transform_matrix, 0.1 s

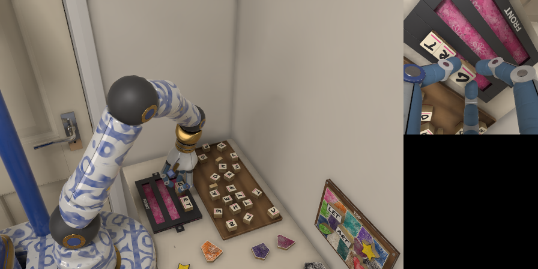R 332 217 79, -21 3 -98, -42 90 12, 24, tips 0 -22 146, 13 8 144, -19 12 146. Camera 203 -620 934, 19 76 -62, 97 -25 -1
matrix: -0.883 -0.417 -0.214 0.332 -0.432 0.901 0.029 0.217 0.181 0.118 -0.976 0.079; gripper: 0.024; thumb: 0.000 -0.022 0.146; index: 0.013 0.008 0.144; middle: -0.019 0.012 0.146

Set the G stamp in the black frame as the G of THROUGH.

matrix: -0.889 -0.398 -0.226 0.280 -0.415 0.909 0.031 0.190 0.193 0.121 -0.974 0.077; gripper: 0.009; thumb: 0.000 -0.018 0.144; middle: -0.016 0.006 0.144
